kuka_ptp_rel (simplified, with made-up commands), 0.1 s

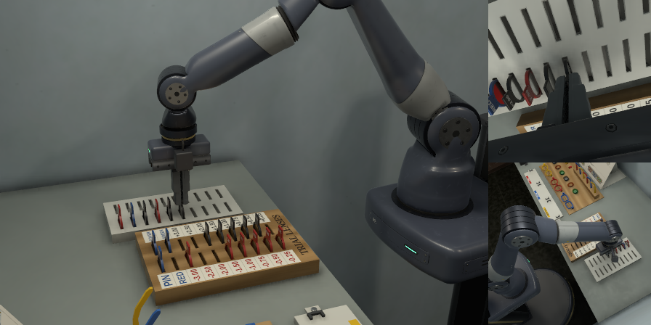R joints 17 45 74 0 61 -102, 555 -154 57, 1 0 -100, -100 10 -1, 2. Torso joints 456. Camera 872 857 609, -37 -83 -41, -91 41 0

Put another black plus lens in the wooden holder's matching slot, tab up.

PTP_REL {A1 0.00, A2 -0.73, A3 -0.47, A4 0.00, A5 1.21, A6 0.01}
GRIP(0.0)
